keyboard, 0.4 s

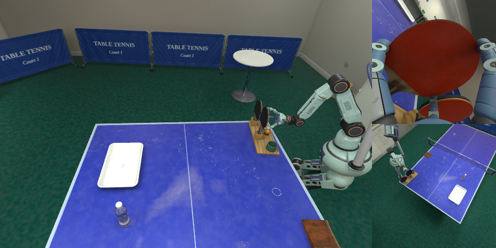R 622 953 1217, -100 -3 6, 7 -51 86, 142, tips 0 -86 144, 74 41 145, -74 41 145. Base. Camera 1178, 2 65 76, 100 -3 0

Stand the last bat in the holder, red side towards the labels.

> f5 x2 index 1 0 0 middle -1 -1 0
